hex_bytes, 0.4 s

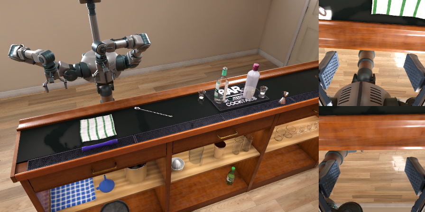R -624 819 1229, 1 100 1, -93 1 -36, 95. L -334 781 1274, 1 100 0, -93 1 -36, 95. Base. Camera 1045, 0 61 79, 100 0 0

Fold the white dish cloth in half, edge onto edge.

8B37139647E180FB6A2D783F7F89CC7EA815B732D77FF80E800
